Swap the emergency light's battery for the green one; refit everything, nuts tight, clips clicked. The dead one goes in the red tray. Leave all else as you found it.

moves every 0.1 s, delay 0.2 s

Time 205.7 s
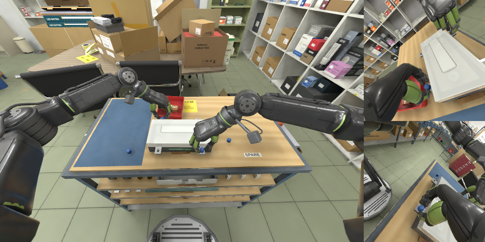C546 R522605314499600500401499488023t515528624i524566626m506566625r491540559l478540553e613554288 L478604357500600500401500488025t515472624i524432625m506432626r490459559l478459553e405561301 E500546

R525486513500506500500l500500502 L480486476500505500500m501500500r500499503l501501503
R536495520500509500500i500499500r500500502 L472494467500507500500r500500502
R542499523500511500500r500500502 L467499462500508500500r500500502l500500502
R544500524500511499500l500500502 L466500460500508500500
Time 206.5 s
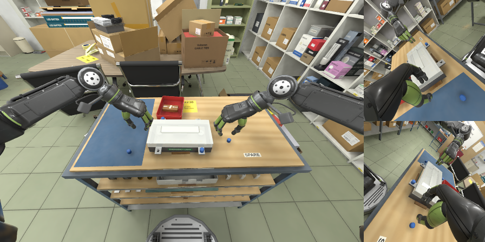C546 R548599329499600500401499510034t515522624i524571625m506571625r490540565l478539558e623553275 L457598334500600501400500506035t515478625i524429625m506428625r490460566l478461560e386559285 E500546

R506528503 L477514473499507500500
R501526501e500506500 L486524484
R500518500 L495528493
R500508499 L498526498
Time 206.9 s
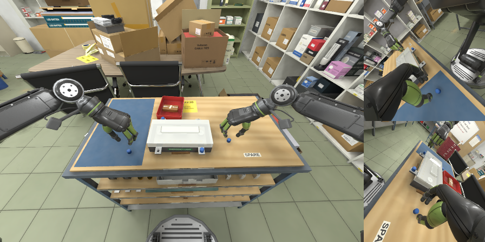C546 R555610333499600500401499515034t515522624i524571625m506571625r490540566l479539559e625557273 L446602321501600501401500516035t515478625i524429625m506428625r490460566l478461560e376559271 E500546

L500518499
L501508499
R500499499 L500503499
hold
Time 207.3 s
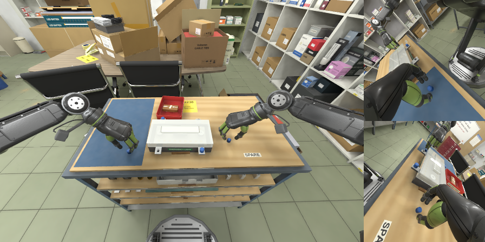C546 R555613333500600500401500515034t515522624i524571625m506571625r490540566l479539559e624557273 L445612320500600500401500516035t515478625i524429625m506428625r490460566l478461560e376562269 E500546

hold
hold
R500504499 L500504499
R500509500 L501509499500499501500
R500512500 L501512499
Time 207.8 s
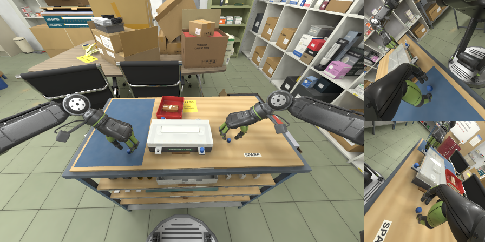C546 R555613333500600500401500515034t515522624i524571625m506571625r490540566l479539559e624557273 L445613320500600500401500516035t515478625i524429625m506428625r490460566l478461560e376563269 E500546

R500510500 L501511499501499500500
R501506499 L500506499
R500501499500500500500
L500499499
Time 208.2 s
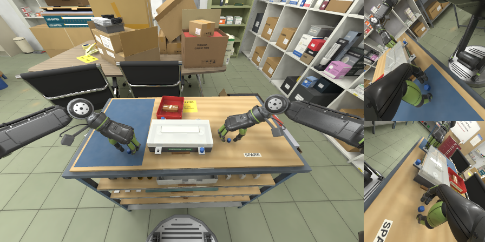C546 R555618333500600500401500515034t515522624i524571625m506571625r490540566l479539559e624559273 L445618320500600500401500515035t515478625i524429625m506428625r490460566l478461560e376564269 E500546

Rt500504500i500495500m500495500 Lt500494500i500505500m500505500
hold
Rt500504500i500494500m500495500 Lt500494500i500505500m500505500
Rt500504500i500494500m500495500 Lt500495500i500505500m500505500
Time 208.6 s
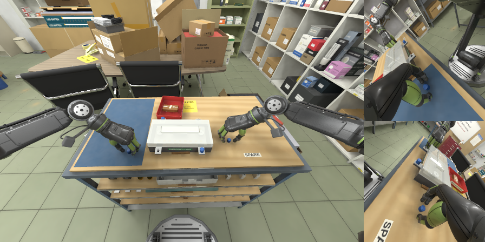C546 R555619333500600500401500515030t515524624i524569626m506569625r490540566l479539559e624559273 L445618320500600501401500515030t515475625i524431625m506431625r490460566l478461560e376564269 E500546

Ri500494500m500495500 Lt500495500i500505500m500505500
Rt500504500i500494500m500495500 Lt500495500i500505500m500505500
Rt500504500i500494500m500495500 Lt500495500i500505500m500505500
Rt500504500i500494500m500495500 Lt500495500i500505500m500505500
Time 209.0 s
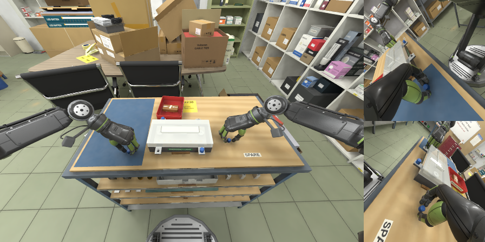C546 R555619333500600500401500515019t515528624i524562626m506563625r490540566l479539559e624559273 L445618320500600501401500515017t515469625i524437625m506437625r490460566l478461560e376564269 E500546

Rt500504500i500494500m500495500 Lt499500500i500505500m500501500
Rt500499500i500497500m500495500 Lt500498499i500501500m500502499
Rt500502499i499497499m500499499 Lt500493498i499502499m500504498l500500499
Rt501508498i499496498m500498498r500501499l500501499 Lt501487496i499503498m499505497r500500497l501500497
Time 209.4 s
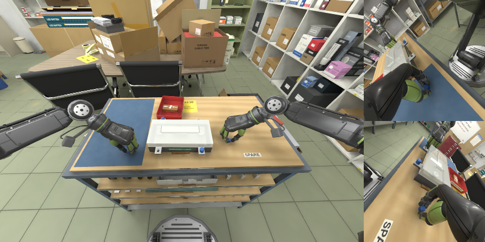C546 R555619333500600500401500515011t515531625i524556626m506558626r490540566l479539559e624559274 L445618320500600501401500515012t515467625i524442626m507440626r490460566l478461560e376564269 E500546

Rt501513497i499496498m500498498r500500497l500500497 Lt501489497m499505498
Rl501500497 Lr500500497l501499497
Ri498494498m500495498r500500497l501501497 Lt500492498r500500497l501500497
Rr500500497l501501498 Ll500500498
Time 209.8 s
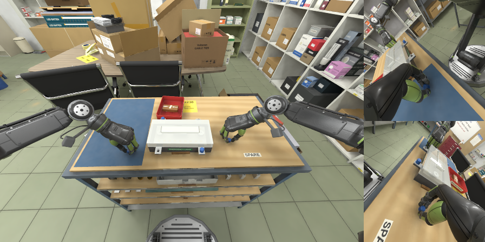C546 R555619333500600500401500515009t515532624i524555626m506558625r491540564l479539557e624559273 L445618320500600501401500515010t516465624i524441625m506440625r490460563l479461557e376564269 E500546

Rl500500498 Lr500500497l500500498
Rr500500497l500500498
Rl500500498 Lr500499498l500499498
R501497499t501511497r499500497l500501498 L500497499
R501487499m500494498r499501498l500501498 L500487499
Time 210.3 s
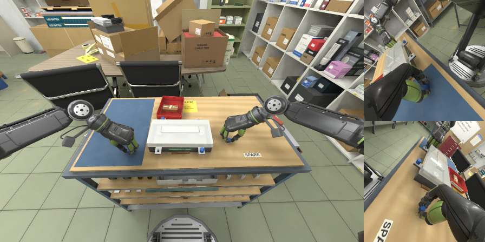C546 R555619333500600500401500515009t515532624i524555626m506558625r491540561l479540554e624559273 L445618320500600501401500515010t515465625i524441625m506440625r490460559l479460554e376564269 E500546

R500476499 L500475499r499499499l500499499
R500467499 L500467499e499488501
R498464500r500501499l500501499 L502464498e500487503
R492465504 L510465497r500499499l500499499e503488508
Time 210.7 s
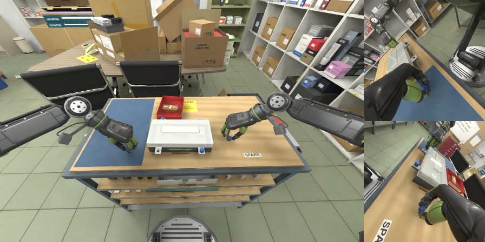C546 R555614333500600500401500515009t515532624i524555626m506557625r490540558l479541552e624558273 L445613320500600501401500515010t515465625i524441625m506440625r490459558l479459553e376563269 E500546

R484471509e490488516 L521472496e507493514
R473482518r500501499e482490526 L534484495
R464494525e474495534 L544495493
R459500527e470499535 L548500492
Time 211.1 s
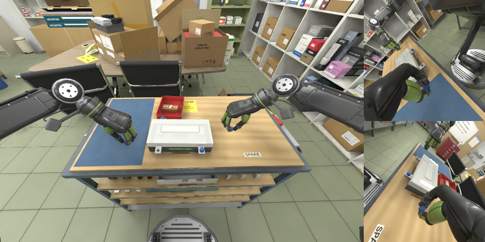C546 R552599336500600500401500515009t515532624i524555626m506557625r490541557l478542551e622553276 L450599320500600501401499515010t515465625i524441625m506440625r490458557l478458551e377558272 E500546

R459500526e467500534 L547501492
R459500526e465498531 L537504492t500491497i499504499r500499499
R462500524e464500529 L524505494t500490497
R471502517e472504521 L511504496i499505499
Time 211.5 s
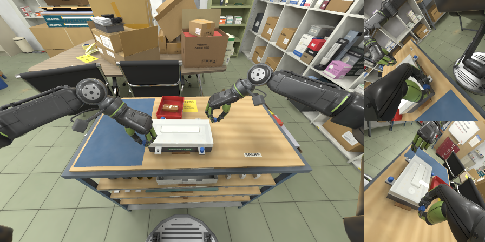C546 R535598347500600500401500515009t515532624i524555626m506557625r490542556l478542551e610552291 L469598317499600501401499515010t515465625i524441625m506440625r490458557l478458551e384558283 E500546

R481504511e481502512 Le502498502
R492505505
R497501501
L500497499500500500500t500492497i499504498
